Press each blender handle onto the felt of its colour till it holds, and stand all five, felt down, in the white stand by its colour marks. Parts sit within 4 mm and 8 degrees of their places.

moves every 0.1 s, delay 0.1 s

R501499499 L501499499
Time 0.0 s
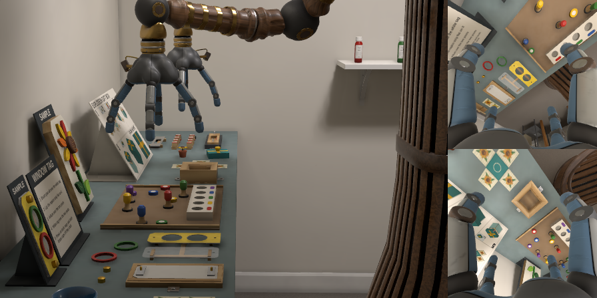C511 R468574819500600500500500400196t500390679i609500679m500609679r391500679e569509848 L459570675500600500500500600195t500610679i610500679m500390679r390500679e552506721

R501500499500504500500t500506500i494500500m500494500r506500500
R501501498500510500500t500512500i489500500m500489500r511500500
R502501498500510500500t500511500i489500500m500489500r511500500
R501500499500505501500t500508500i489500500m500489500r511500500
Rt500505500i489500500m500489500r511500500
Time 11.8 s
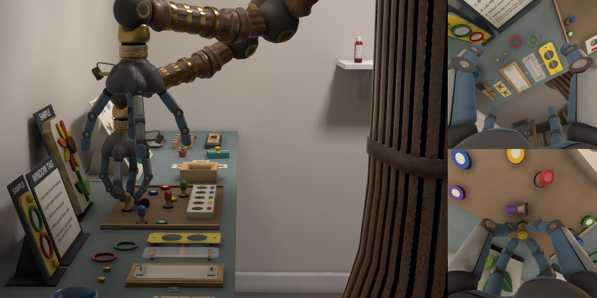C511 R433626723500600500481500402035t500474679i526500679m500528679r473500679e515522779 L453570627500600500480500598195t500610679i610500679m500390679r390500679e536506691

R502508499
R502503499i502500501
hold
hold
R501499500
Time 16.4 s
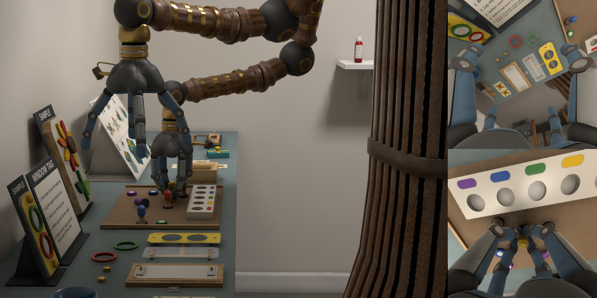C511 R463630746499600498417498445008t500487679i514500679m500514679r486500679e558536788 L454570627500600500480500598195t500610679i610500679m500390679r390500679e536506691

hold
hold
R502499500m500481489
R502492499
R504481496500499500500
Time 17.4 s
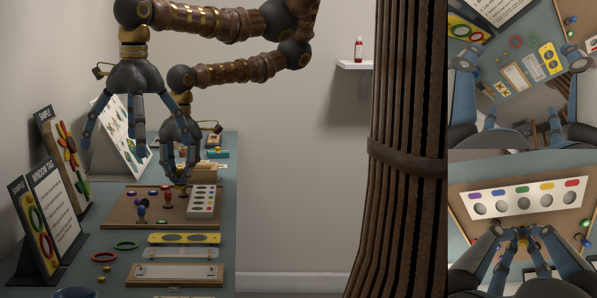C511 R473616735498600498421497438008t500487679i514500679m500514679r486500679e556532799 L454570627500600500480500598195t500610679i610500679m500390679r390500679e536506691

R526499467499493499500e500502496
R522502472499495499500e500502494
R516505480500496500500
R511506487500497500500e493499500
R506505493e490497504
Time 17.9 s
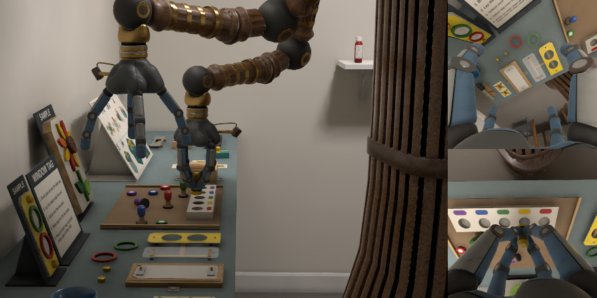C511 R483618723498600498428498431008t500487679i514500679m500514679r486500679e556532798 L454570627500600500480500598195t500610679i610500679m500390679r390500679e536506691

R503504497e491497504
Re494498502
hold
hold
hold
R501503499
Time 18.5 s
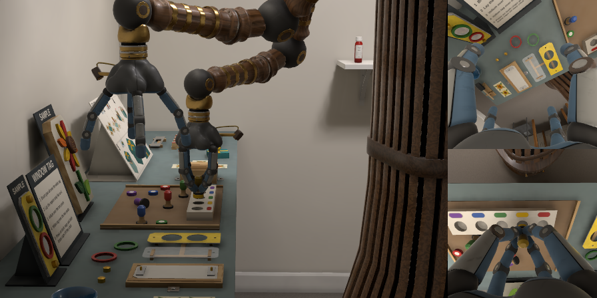C511 R484619722499600498428498431008t500487679i514500679m500514679r486500679e553531800 L453570627500600500480500598195t500610679i610500679m500390679r390500679e536506691

R501508499
R501509499501500500500
R501508499
R501508499
R501508500500500500500
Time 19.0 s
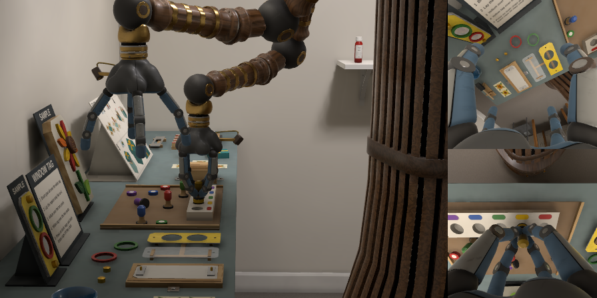C511 R484624722499600499428498431008t500487679i514500679m500514679r486500679e553531798 L453570627500600500480500598195t500610679i610500679m500390679r390500679e536506691

R501506500m502481489
R501504499
R501502499
hold
hold
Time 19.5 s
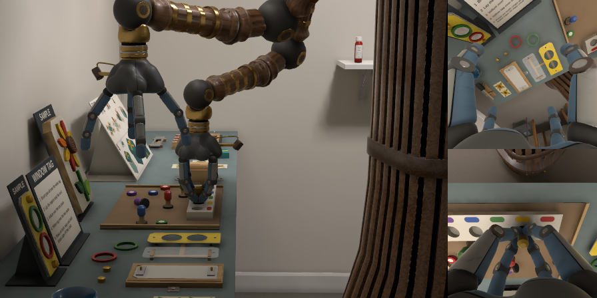C511 R484627722499600499428498431008t500487679i514500679m500514679r486500679e553532798 L453570627500600500480500598195t500610679i610500679m500390679r390500679e536506691

Rt500506497i490500495m501490495r509500495
R501499499t500499500i499500500m500499500r501500500
Ri501500500m500501500r499500500
R501498499t500499500i501500500m500501500r499500500
Rt500499499i502500499m500502499r498500499
R501498500t500498499i502500499m500502499r498500499
R502498500t500491499i508500499m500508499r492500499
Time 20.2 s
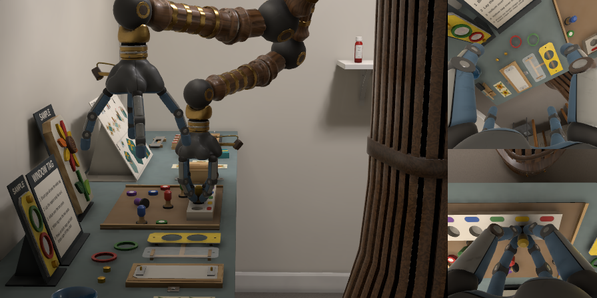C511 R484626722499600499428498431014t500484679i517500679m500517679r484500678e553532798 L453570627500600500480500598195t500610679i610500679m500390679r390500679e536506691

R502496499t500487500i513500500m500513500r487500500
R501492499t500484500i516500500m500516500r483500500
R501486500r488500501
R501480500r493500501
R501477500500499500500e500499503
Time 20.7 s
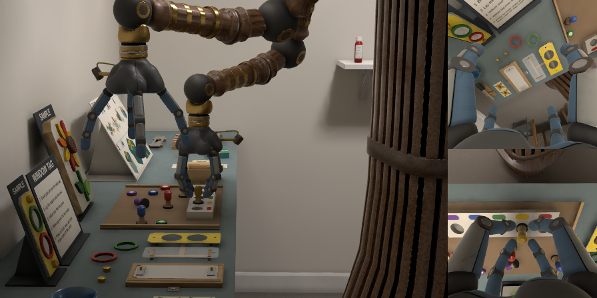C511 R484620722499600499428498431049t500466678i534500679m500534679r466500679e552531800 L453570627500600500480500598195t500610679i610500679m500390679r390500679e536506691

R500481500497493500500e499496508
R499487500495486501500e495492515
R496488502494483501500
R493487503493483500500
R486488504493483500500
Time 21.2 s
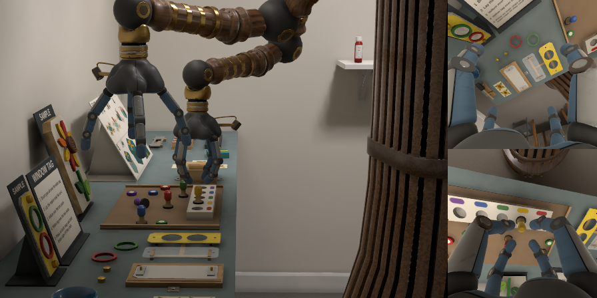C511 R482612723500599489446491416050t500465678i535500679m500535679r466500679e549526808 L453570627500600500480500598195t500610679i610500679m500390679r390500679e536506691

R481489505493483501500
R476491507493484501500
R471494508494484501500
R469498508494483501500
R468501508493483501500
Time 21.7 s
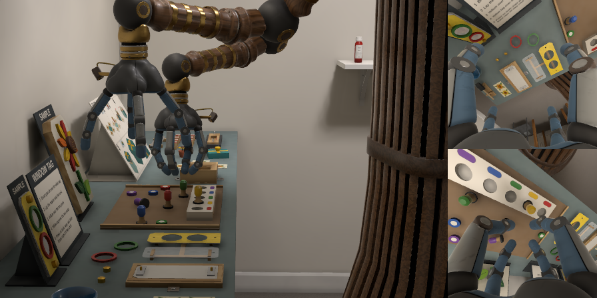C511 R469608725504598479473481406050t500465678i535500679m500535679r466500679e540521812 L453570627500600500480500598195t500610679i610500679m500390679r390500679e536506691

R468503509493484501500
R469505509493484502500
R471506508493484502500
R475507507493484501500
R479509506494483501500
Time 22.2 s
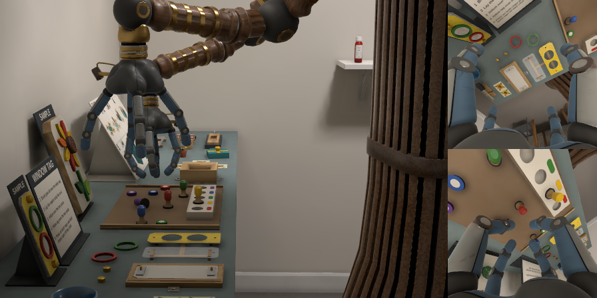C511 R450612730513594468507467406050t500465678i535500679m500535679r466500679e522513810 L453570627500600500480500598195t500610679i610500679m500390679r390500679e536506691

R481510505494483502500
R486509503493484502500
R491507503494484502500
R495506502494484502500
R497505500494484502500
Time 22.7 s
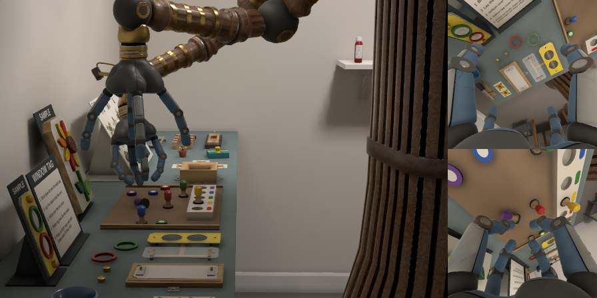C511 R443616731522590462533457416050t500465678i535500679m500535679r466500679e513511804 L453570627500600500480500598195t500610679i610500679m500390679r390500679e536506691

R499504500494483502500
R500502500494484501500
R500500499496491501500
R501499499
hold
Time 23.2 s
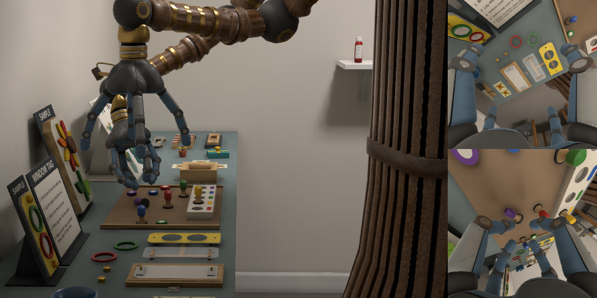C511 R442618731530586460553450432050t500465678i535500679m500535679r466500679e506509797 L453570627500600500480500598195t500610679i610500679m500390679r390500679e536506691

R502499500501500500500
hold
Rt500504501
Rt500506500
Rt500506500
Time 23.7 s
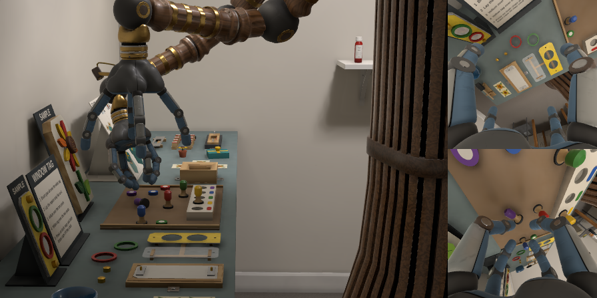C511 R442618731530587460553450431047t500469679i535500679m500535679r466500679e506509797 L453570627500600500480500598195t500610679i610500679m500390679r390500679e536506691

Rt500514493
Rt500514493
Rt500513492
Rt500511494
Rt500509495
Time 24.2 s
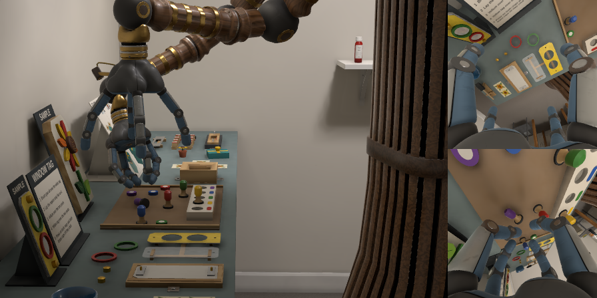C511 R442618731530587460553450431027t500488669i535500679m500535679r466500679e506509797 L453570627500600500480500598195t500610679i610500679m500390679r390500679e536506691

Rt500508495
Rt500508495
Rt500508496
Rt500507496
Rt500508495
